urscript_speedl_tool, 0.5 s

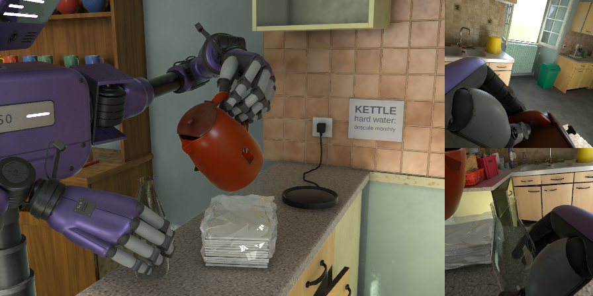R -182 465 1042, 42 72 55, 85 -10 -52, 72, tips 27 30 218, 37 127 219, 7 129 219, -22 122 213, -48 125 191. L 12 168 1212, -38 62 -69, -77 20 61, 0, tips 25 -71 216, 36 -93 221, 8 -88 216, -22 -87 212, -49 -97 191. Camera 552, -1 23 97, 100 2 0

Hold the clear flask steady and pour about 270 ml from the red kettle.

speedl(in_tool([0.000, 0.000, 0.000, 0.00, 0.00, 0.00]), a=5) # right
rq_move(169) # right
set_thumb([0.000, 0.000, 0.000]) # right
set_index([0.000, 0.000, 0.000]) # right
set_middle([0.000, 0.000, 0.000]) # right
set_ring([0.000, 0.000, 0.000]) # right
set_little([0.000, 0.000, 0.000]) # right
speedl(in_tool([0.103, -0.003, 0.122, -0.26, -0.27, 0.29]), a=5) # left
rq_move(255) # left
set_thumb([0.000, 0.000, 0.000]) # left
set_index([0.000, 0.000, 0.000]) # left
set_middle([0.000, 0.000, 0.000]) # left
set_ring([-0.001, 0.003, -0.001]) # left
set_little([-0.001, -0.002, 0.001]) # left
